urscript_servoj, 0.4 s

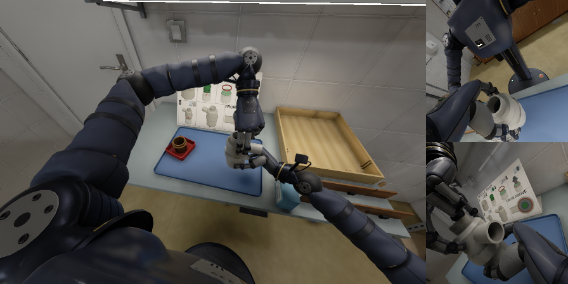R joints 44 33 -66 110 -99 20 -127, 437 102 121, -38 90 -24, 92 39 1, 61, tips 16 6 125, 24 83 125, 6 83 125, -10 42 56, -22 42 50. L joints 94 34 -82 92 131 -99 -85, 433 106 204, 0 1 -100, 86 50 0, 63, tips 14 -8 124, 24 -87 125, 6 -85 125, -10 -43 56, -22 -42 51. Torso joints 625. Camera 121 37 536, 60 31 -74, 46 -89 0
servoj([0.7626, 0.5830, -1.1534, 1.9142, -1.7248, 0.3479, -2.2236]) # right
rq_move(92) # right
set_thumb([0.016, 0.006, 0.125]) # right
set_index([0.024, 0.083, 0.125]) # right
set_middle([0.006, 0.083, 0.125]) # right
set_ring([-0.010, 0.042, 0.056]) # right
set_little([-0.022, 0.042, 0.050]) # right
servoj([1.6361, 0.5987, -1.4374, 1.6099, 2.2822, -1.7222, -1.4847]) # left
rq_move(87) # left
set_thumb([0.014, -0.008, 0.124]) # left
set_index([0.024, -0.087, 0.125]) # left
set_middle([0.006, -0.085, 0.125]) # left
set_ring([-0.010, -0.043, 0.056]) # left
set_little([-0.022, -0.042, 0.051]) # left
set_torso([0.625])

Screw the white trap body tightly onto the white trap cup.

servoj([0.7691, 0.5794, -1.1532, 1.9060, -1.6675, 0.3613, -2.2766]) # right
rq_move(68) # right
set_thumb([0.016, 0.001, 0.125]) # right
set_index([0.024, 0.089, 0.125]) # right
set_middle([0.006, 0.088, 0.125]) # right
set_little([-0.021, 0.042, 0.050]) # right
servoj([1.6372, 0.5917, -1.4367, 1.6052, 2.2841, -1.7351, -1.4970]) # left
rq_move(129) # left
set_thumb([0.012, -0.040, 0.120]) # left
set_index([0.023, -0.069, 0.123]) # left
set_middle([0.007, -0.070, 0.122]) # left
set_ring([-0.010, -0.043, 0.055]) # left
set_little([-0.021, -0.041, 0.052]) # left
